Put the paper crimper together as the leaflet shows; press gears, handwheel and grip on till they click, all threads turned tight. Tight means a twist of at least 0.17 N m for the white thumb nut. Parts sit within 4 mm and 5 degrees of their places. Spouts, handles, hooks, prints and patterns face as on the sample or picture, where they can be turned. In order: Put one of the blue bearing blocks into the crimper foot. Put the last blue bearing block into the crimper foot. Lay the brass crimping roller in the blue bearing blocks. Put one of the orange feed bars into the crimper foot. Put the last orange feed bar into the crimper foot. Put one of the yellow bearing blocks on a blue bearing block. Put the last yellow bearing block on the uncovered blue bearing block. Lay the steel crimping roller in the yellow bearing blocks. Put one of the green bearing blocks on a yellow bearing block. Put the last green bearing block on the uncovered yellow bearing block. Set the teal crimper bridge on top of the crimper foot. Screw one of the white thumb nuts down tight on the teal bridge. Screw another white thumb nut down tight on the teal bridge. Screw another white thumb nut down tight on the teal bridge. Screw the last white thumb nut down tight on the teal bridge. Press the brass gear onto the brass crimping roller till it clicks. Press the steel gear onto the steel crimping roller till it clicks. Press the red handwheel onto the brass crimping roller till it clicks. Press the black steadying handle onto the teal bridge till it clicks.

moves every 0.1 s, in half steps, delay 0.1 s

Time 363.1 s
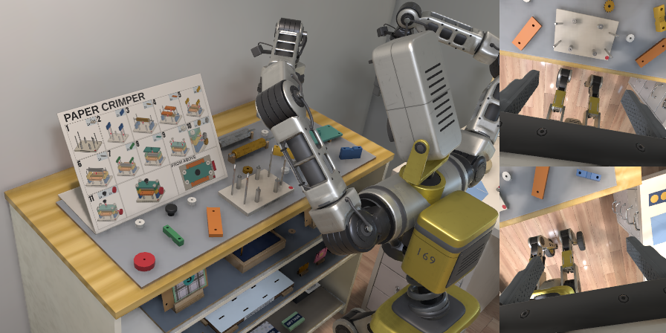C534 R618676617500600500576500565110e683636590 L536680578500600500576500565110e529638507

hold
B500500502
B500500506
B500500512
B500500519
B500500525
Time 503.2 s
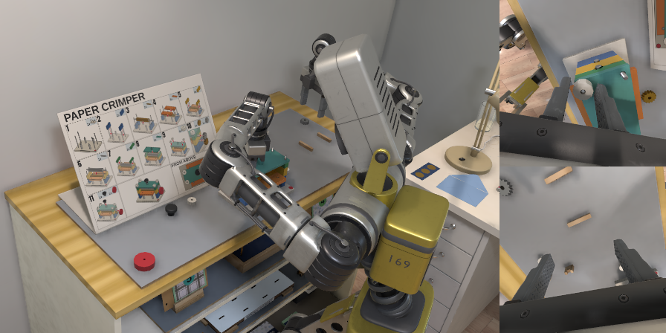C534 R572715651500600500554500416080e633686620 L521725566500600500451500587033e502668497

L502500501500390500500
L500500500500390500500e510476498
L500500500500390500500
L500500500500390500500
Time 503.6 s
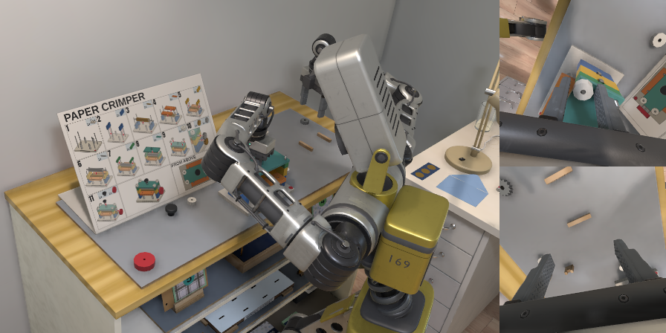C534 R572716651500600500554500416080e633686620 L521725566500600500405500532033e504664496

L500500500500390500500
L500500500500390500500
L500498500500390500500
L500500500500390500500
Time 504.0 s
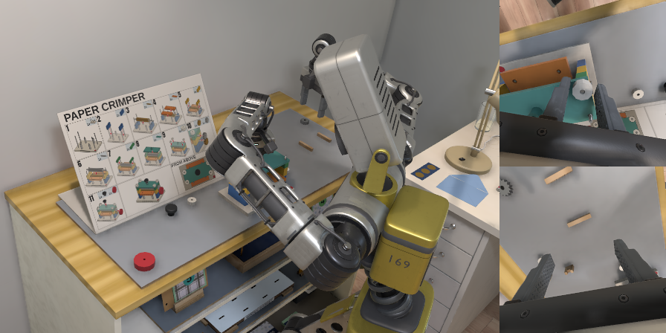C534 R572715651499600500554500416080e632686620 L521725566500600500412500452033e506660496

L500500500500390500500
L500500500500390500500
L500500500500390500500
L500500500500390500500e523472503
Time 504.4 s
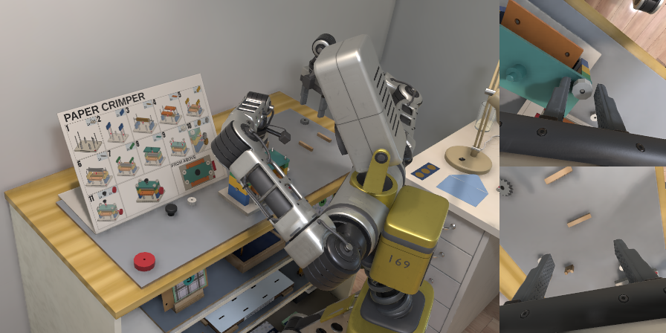C534 R572715651499600500554500416080e632686620 L521725566500600500476500403033e509656497

L500500500500390500500
R500500500 L500500500500390500500
L500500500500390500500
L500500500500398500500
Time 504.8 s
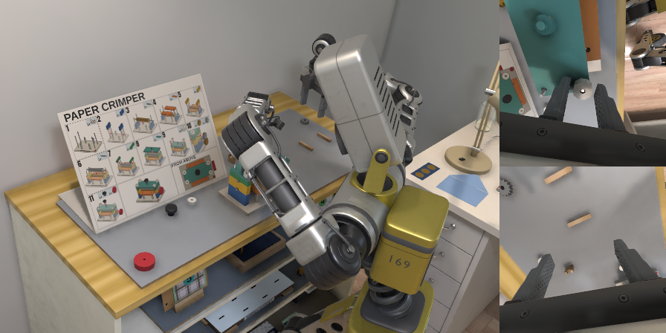C534 R572715651500600500554500416080e632686620 L521725566500600500556500417033e514650497

L500500500500436500500
L501500498500484500467
L500500500500542500500
L500500500500588500500
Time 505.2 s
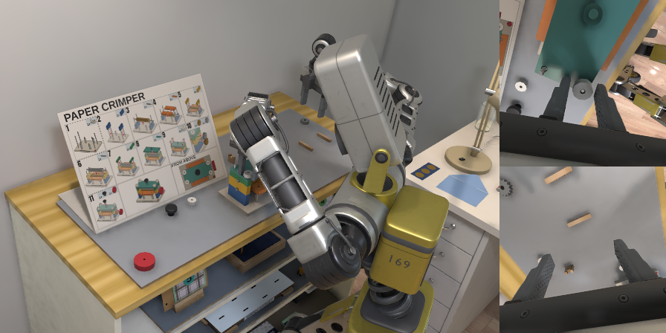C534 R572716651500600500554500416080e632686620 L521725566500600500580500440024e515649497

L502500501500608500500
L502500501500612500500
L502500501500612500500
L500500500500610500500
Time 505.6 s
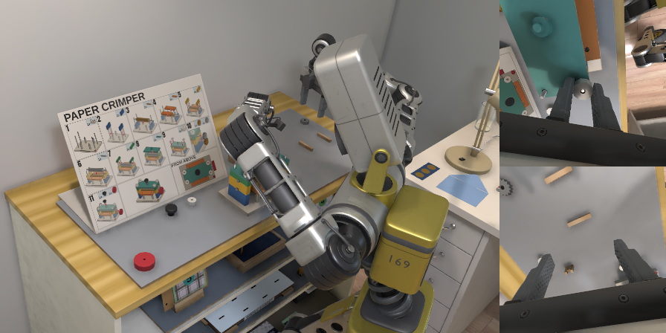C534 R572715651500600500554500416080e632686620 L521725566500600500512500401024e510655497

L501500498500610500500
L501500498500610500500
L501500498500610500500
L501500498499610502500
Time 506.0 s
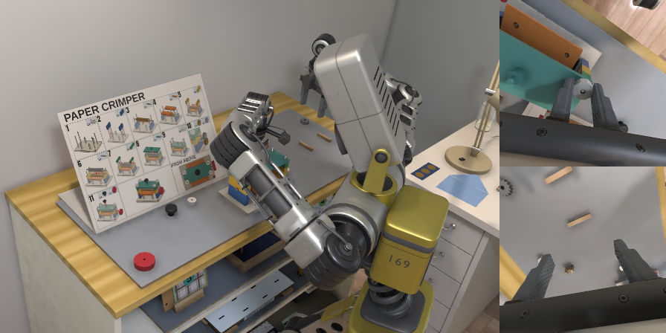C534 R572716651499600500554500416080e632686620 L521725567500600500428501431024e506660496

L501498498499612502500
L501498498499612502500e494512500
L501498498499610502500
L501498498499610502500
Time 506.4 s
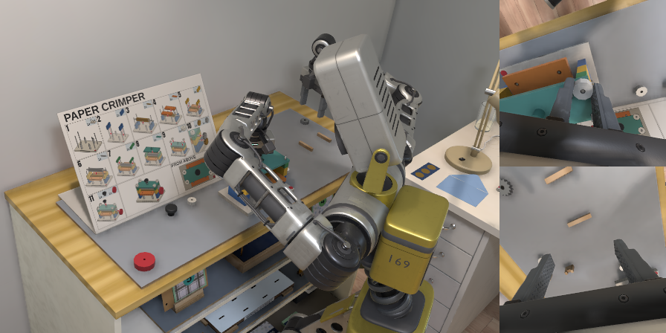C534 R572716651500600500554500416080e632686620 L521725567501600500400501497024e504664497

L501498498501610503500
L501498498501610503500
L499498497502610501500
L498498499502612501500
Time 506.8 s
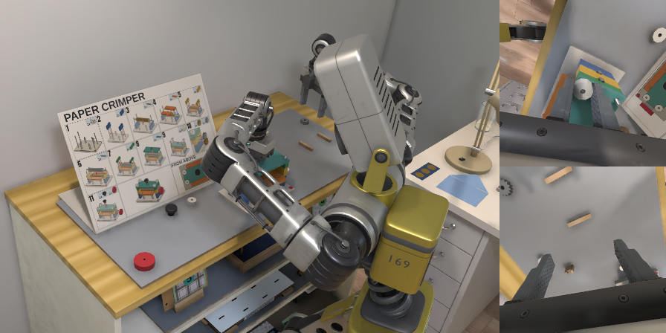C534 R572716651500600500554500416080e632686620 L521725567501600500430500572024e502668497

L498498499502612501500
L498498499502606501500
L498498499502580501500
L498498499502552501500
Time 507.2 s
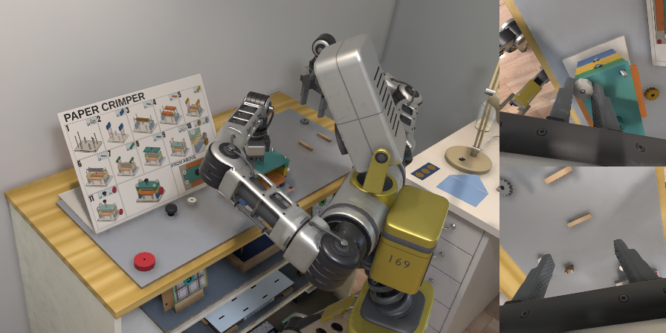C534 R572716651499600500554500416080e632686620 L521725566500600500502500600024e502671497

L498498499502540501500
L498498499502538501500
L500498500502538501500
L500498500502538501500
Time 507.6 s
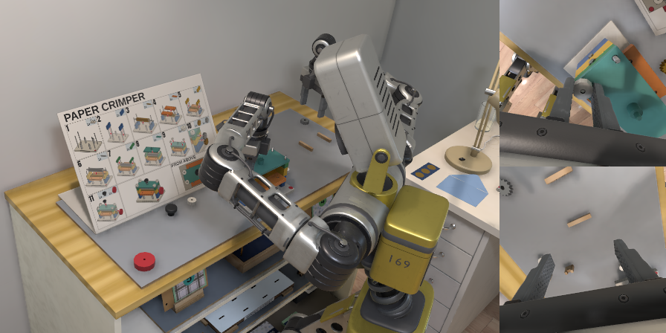C534 R572716651499600500554500416080e632686620 L521725566500600500534500594024e501672497

L500500500500486500500
hold
hold
hold
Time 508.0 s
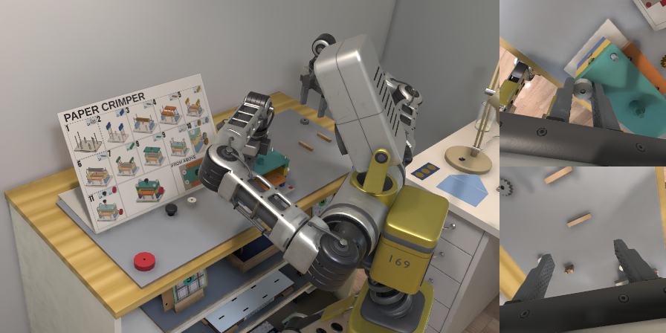C534 R572715651499600500554500416080e632686620 L521725566500600500529500596024e501672497

hold
L500500500500526500500
L500500500500552500500
L500500500500542500500
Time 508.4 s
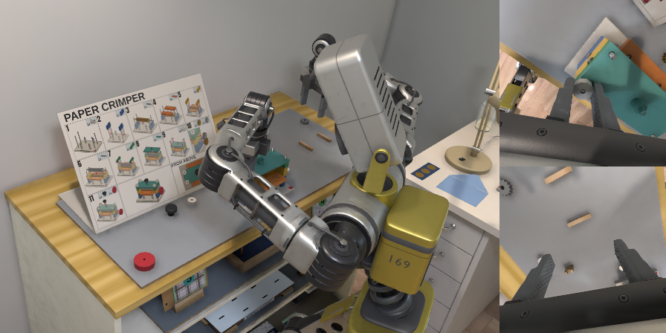C534 R572715651499600500554500416080e632686620 L521725566500600500548500587024e501673497

L500500500500518500500
hold
hold
L500500500500500500510
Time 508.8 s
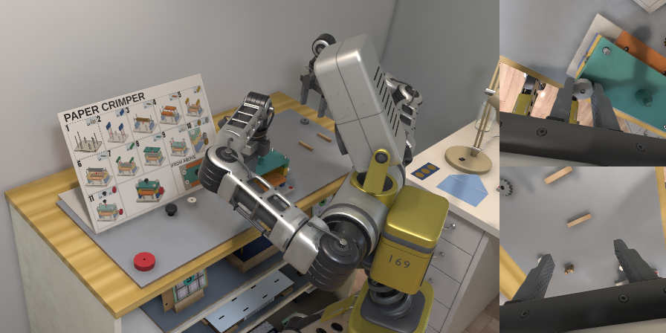C534 R572715651499600500554500416080e632686620 L521725566500600500551500586024e501673497

L500500500500498500509
hold
hold
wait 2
R495508487500494500460 L500490500500498500500
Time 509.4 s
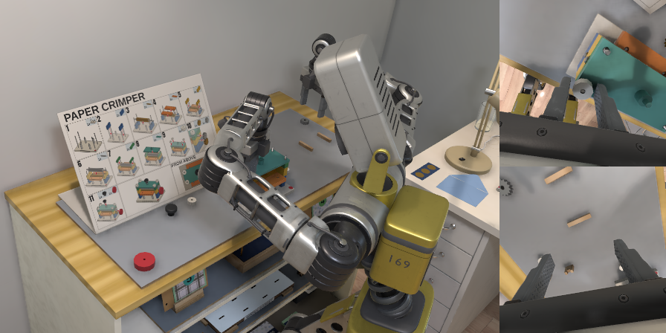C534 R572715651499600500554500416080e632686620 L521725566500600500550500587033e501673497

R486518472499486502500 L499480497
R475530451500476500500 L496472490500494500500
R465540433500468500500 L490470478500486500500
R460546420500464500500 L484478461500476500500
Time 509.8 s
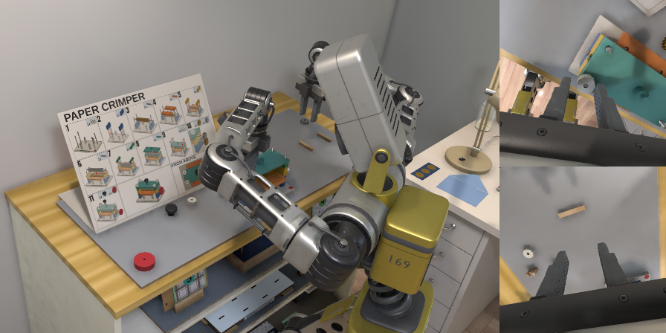C534 R567722641499600500568500426040e633687620 L520720564500600500545500589033e500670495

R459548418500462500500 L481488448500470500500
R459548418500462500500 L477494441500466500500
R460548420498462499500 L475498440500464500500
R465546429498466499500 L476498438498464499500
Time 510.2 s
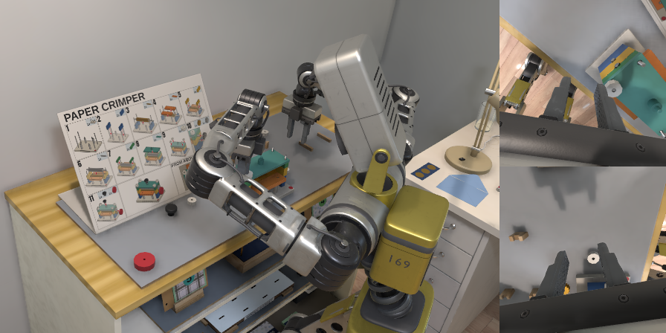C534 R557734621500600500587500452040e629687621 L515718550500600500518500598033e493668483

R470544442499472502500 L476498438499464497500
R482534464499484502500 L475496440500464500500
R492522484500494500500 L475496440500464500500e485486437
R498512495500498500500 L476496438500464500500e488488436
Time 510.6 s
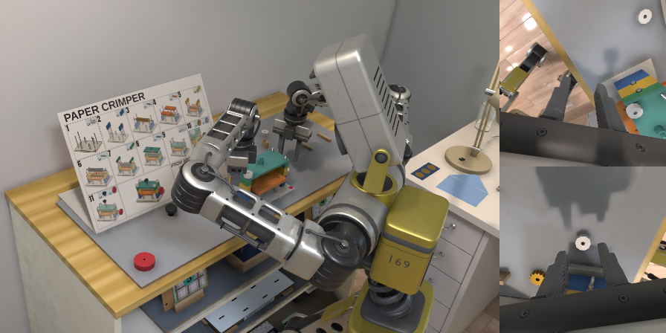C534 R553740614500600500592500461040e625687623 L510717538500600501494499600033e489666469

L474498437498464499500
L474498439498464499500
L475496440500464500500
L476496438500464500500
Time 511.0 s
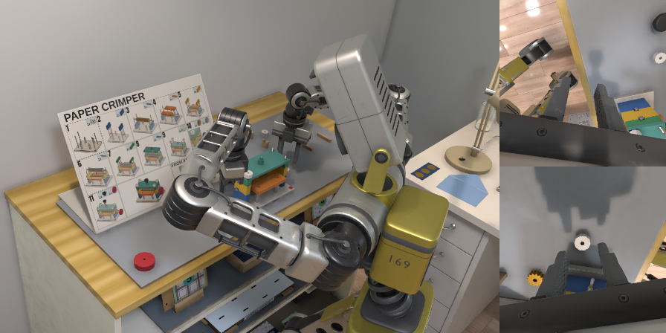C534 R553741614500600500592500461040e625687623 L504717523500600501463499593033e487666455

L476498438498464499500
L476498438498464499500
L475496440500464500500
L475496440500464500500e512498436
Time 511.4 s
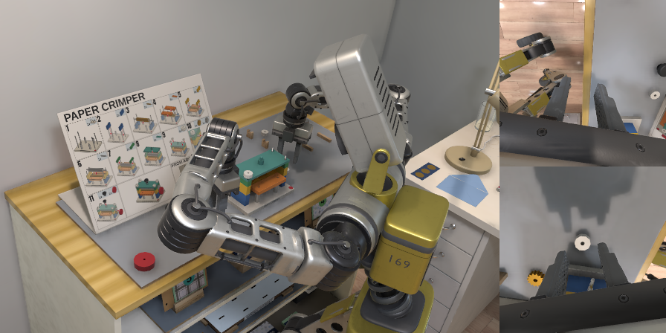C534 R553741614500600500592500461040e625687623 L498716509500600501439500579033e487667440

L475498440500464500500
L477498441500464500500
L478498445498468499500
L483498458497476501500
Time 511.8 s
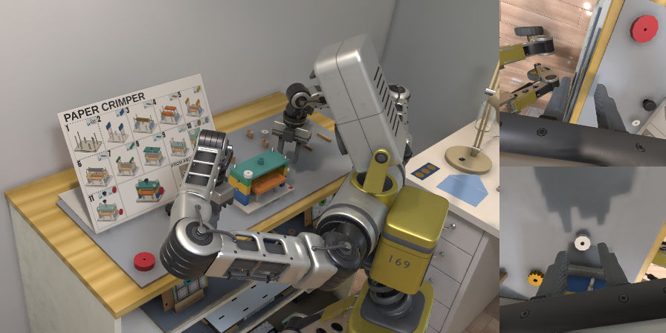C534 R553740614500600500592500461040e625687623 L494716498500600501423500563033e490668426

L489498474499484502500
L495498487500492500500
hold
hold
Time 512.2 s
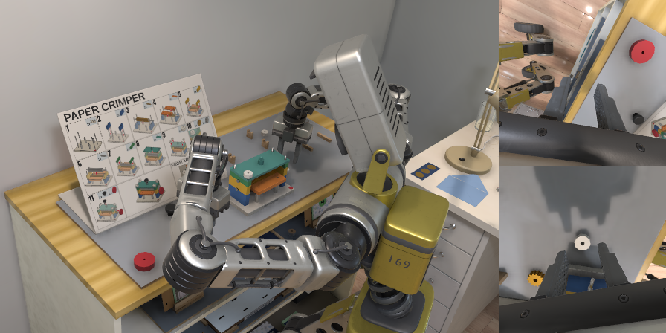C534 R553740614500600500592500461040e625687623 L493715495500600500418500557033e492669423

hold
R500510500
R500520500
R500530500
R500536500
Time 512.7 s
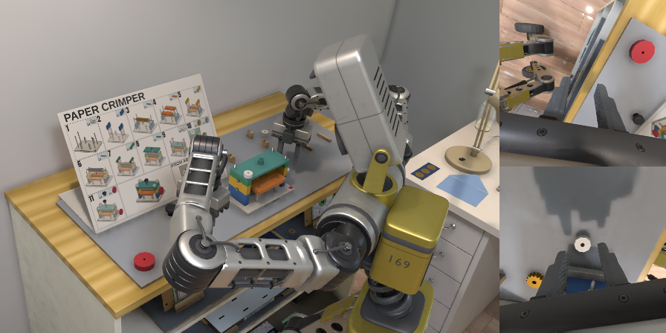C534 R553743614500600500592500461040e625687623 L493715495500600500418500557033e491669423

R500534500e496498498
R500528500
R500520500
R500516500
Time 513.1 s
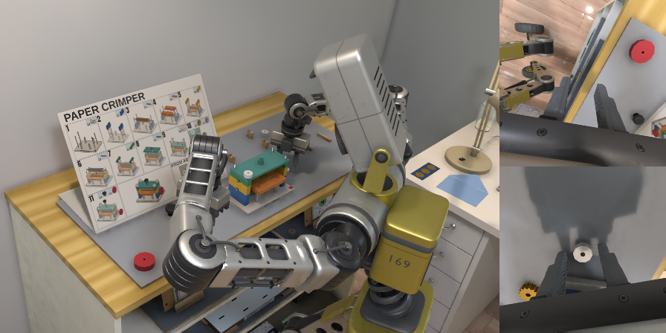C534 R553750614500600500592500461040e625687623 L493715495500600500418500557033e491669423

hold
R500502500
R500500500500500500460
hold
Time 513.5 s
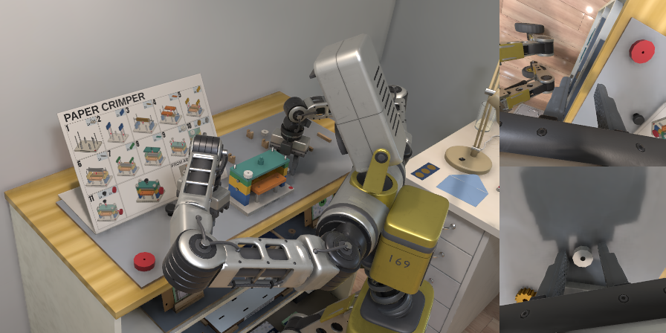C534 R553752614500600500592500461040e624688623 L493715495500600500418500557033e491669423

hold
hold
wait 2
R500488500
R501474498
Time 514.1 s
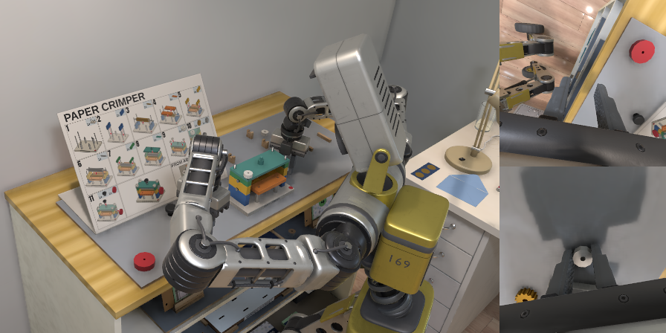C534 R553752614500600500592500461024e625688623 L493715495500600500418500557033e491669423

R499452493500498500500
R497434486500494500500
R493418475500490500500
R491412464498488499500
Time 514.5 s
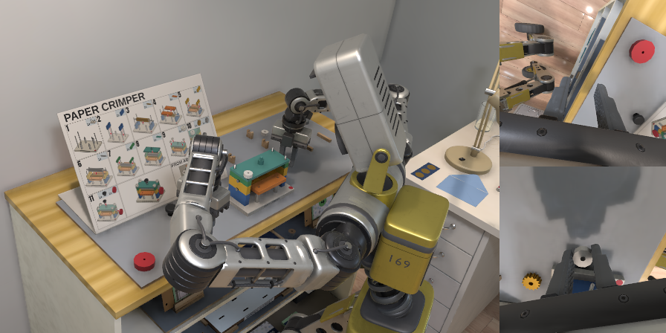C534 R553737611499600500594500465024e624685623 L493715495500600500418500557033e491669423

R489414454498486499500
R488422447500482500500e469466502
R488438441500480500500
R487454438500480500500
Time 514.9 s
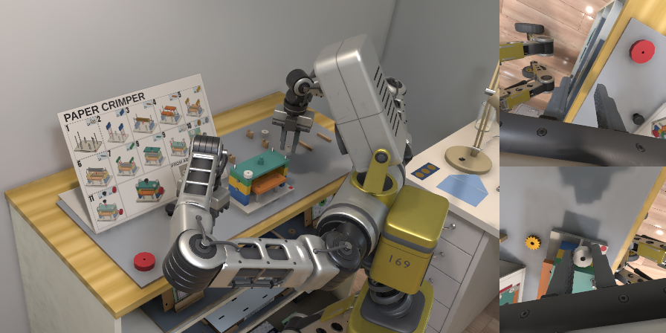C534 R550722601499600500597501476024e618679623 L493716495500600500418500557033e491669423

R490474452500484500500
R495488472498490499500
hold
R498500499
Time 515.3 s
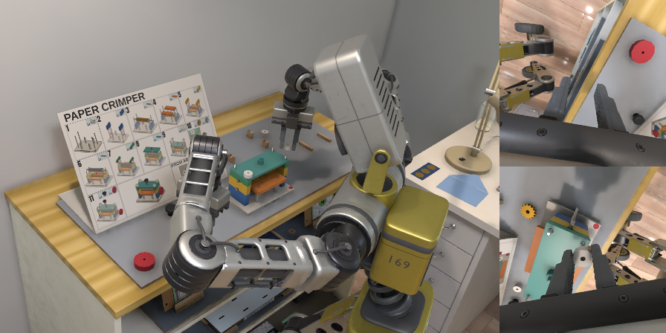C534 R549716593500600499599500486024e613676623 L493715495500600500418500557033e491669423

hold
hold
R500508500
R500518500
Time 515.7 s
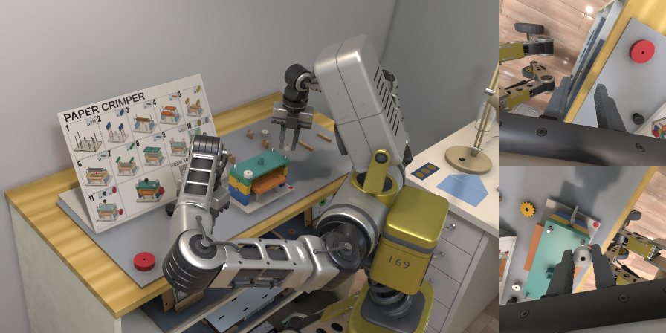C534 R549717593500600499599500486024e613676623 L493715495500600500418500557033e491669423

R500522500
R500522500
R500522500
R500520500
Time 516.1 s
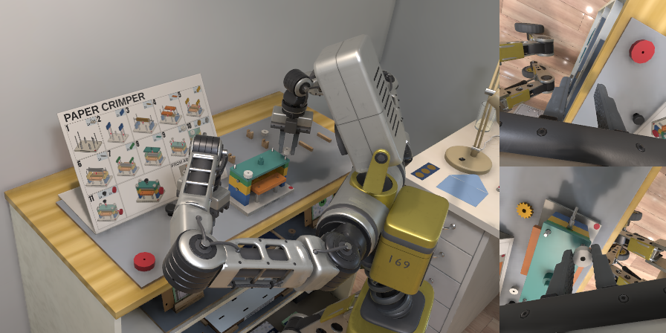C534 R549722593500600499599500485024e613678624 L493715495500600500418500557033e491669423

R500516500
R500510500
R500506500
hold
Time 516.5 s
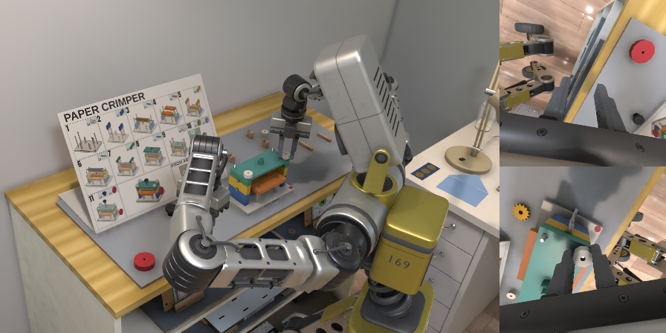C534 R549724593500600499599500485024e613679624 L493715495500600500418500557033e491669423

hold
R500502500500546500500
R500502500500592500500e503494499
R500502500500610500500
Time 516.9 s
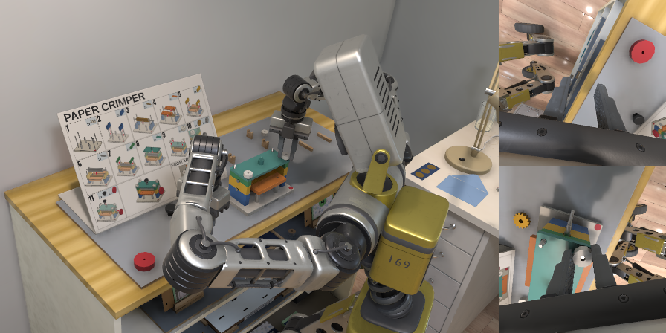C534 R549724593500600499589500454024e614678624 L493715495500600500418500557033e491669423

R500502500500612500500
R500502500500610500500
R497502501500610500500e503492499
R497502501498610499500
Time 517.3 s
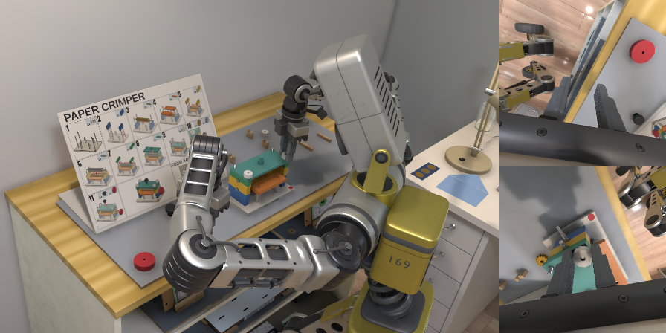C534 R549725592499600500515500401024e614677623 L493715494500600500418500557033e491669423

R497502501498612499500
R499502502498612499500 L499500502
R499502502498610499500
R499502502498610499500e503492499
